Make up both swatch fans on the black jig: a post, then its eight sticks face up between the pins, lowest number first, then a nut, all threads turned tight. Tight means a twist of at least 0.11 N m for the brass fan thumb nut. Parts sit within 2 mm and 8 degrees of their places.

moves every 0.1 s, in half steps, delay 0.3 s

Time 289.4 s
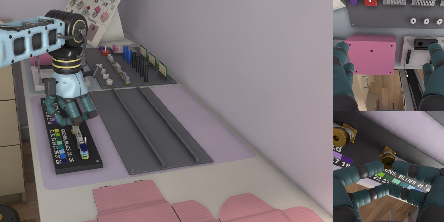C525 R456600433500600500578500437009t519487608i519512609m481505607r481495607e419541366 L438547572500600500539500408111t519566631i519434631m481434631r481566631e364503592

hold
hold
hold
Rt500508495i500488492m500491493r500509493
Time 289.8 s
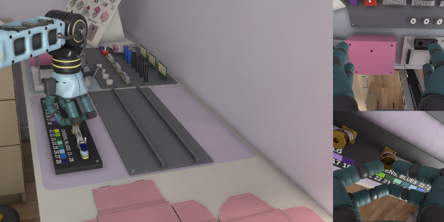C525 R456600433500600500577500437009t519487608i519512609m481505607r481495607e419541366 L438547572500600500539500408111t519566631i519434631m481434631r481566631e364503592

Rt500502499i500496498m500497498r500503498
Rt500499500i500501500m500501500r500499500
Rt500496500i500504500m500503500r500497500
Rt500494500i500506500m500506500r500494500
Rt500496500i500506500m500510500r500490500
Ri500503501m500509501r500491501
Ri500501500r500493501
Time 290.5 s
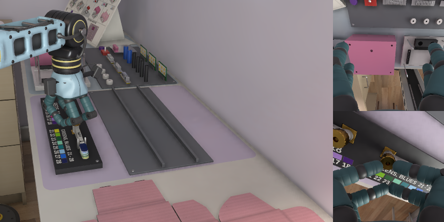C525 R456600433500600500578500437016t519483608i519515609m481508608r481492608e419541366 L438547572500600500539500408111t519566631i519434631m481434631r481566631e364503592

Rt500500501
R498496499
hold
R498490499m500501500
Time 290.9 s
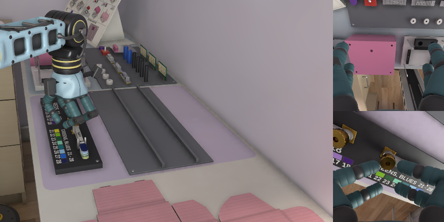C525 R456600433500600500577500437020t519482609i519518609m481517609r481482609e419541366 L438547572500600500539500408111t519566631i519434631m481434631r481566631e364503592

R497482500t500494500i500507501m500508501r500493501
R497468500t500492501i500508502m500509502r500491502
R500456500
R507444495i500504501
R517434488
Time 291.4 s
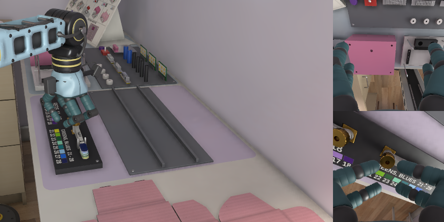C525 R456598433500600500577500437029t519477610i519522610m481522610r481478610e420540365 L438547572500600500539500408111t519566631i519434631m481434631r481566631e364503592

R533426480
R548422472
R560422466
R568422462
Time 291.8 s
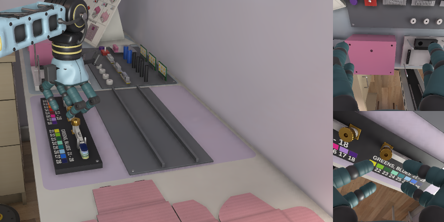C525 R457590432500600500578500437036t519474610i519526611m481526611r481474611e421536365 L438547572500600500539500408111t519566631i519434631m481434631r481566631e364503592

R568430462
R561438464
R549452470
R536466477e515494510
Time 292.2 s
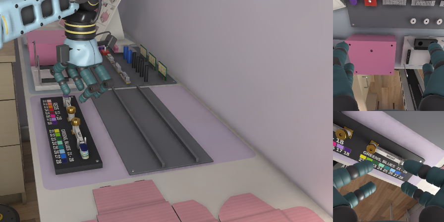C525 R467578427500600500577500437036t519474610i519526611m481526611r481474611e423534366 L438547572500600500539500408111t519566631i519434631m481434631r481566631e364503592

R520480488
hold
hold
hold
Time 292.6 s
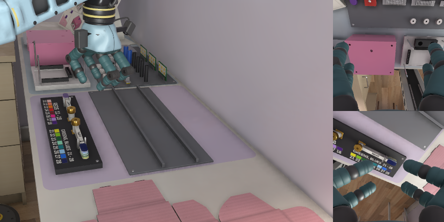C525 R476570423500600500578500437036t519474610i519526611m481526611r481474611e426533367 L438547572500600500539500408111t519566631i519434631m481434631r481566631e364503592

hold
hold
hold
hold
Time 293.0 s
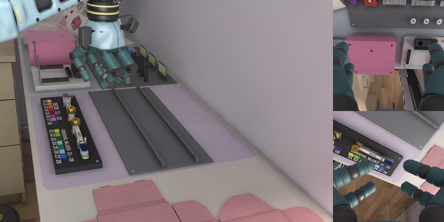C525 R476570422500600500578500437036t519474610i519526611m481526611r481474611e426533367 L438547572500600500539500408111t519566631i519434631m481434631r481566631e364503592

hold
hold
hold
hold
